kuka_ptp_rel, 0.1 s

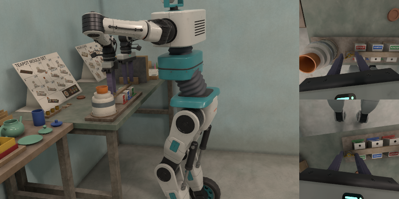R joints 84 16 -91 104 -96 89 -86, 379 -8 92, 0 0 -100, 9 100 0, 49. L joints 113 58 -125 131 -91 71 89, 334 238 93, 0 0 -100, 33 -94 0, 49. Torso joints 368. Base. Camera -534 1506 496, 44 -85 -29, -90 -44 -6

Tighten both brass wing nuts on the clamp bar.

R: PTP_REL {A1 0.13, A2 -0.08, A3 -0.13, A4 -0.07, A5 0.11, A6 -0.09, A7 -5.16}
L: PTP_REL {A1 -0.31, A2 0.16, A3 0.25, A4 0.00, A5 -0.15, A6 0.08, A7 5.05}
